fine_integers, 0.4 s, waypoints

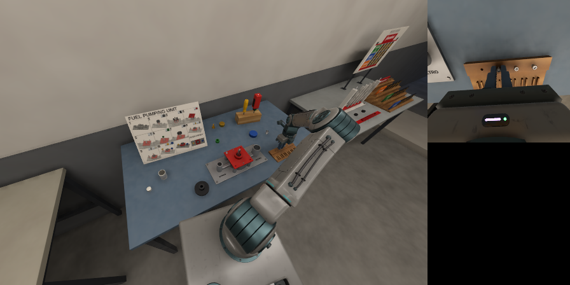R 443 -471 32, 0 0 -100, 17 -99 0, 10. Base. Camera -2 127 759, 63 -19 -75, -29 -96 0
44250,-47145,3219,31300,2609,-36,988,0,0,0

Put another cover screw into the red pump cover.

44295,-47059,3902,31298,2610,-34,0,2,-3,-1
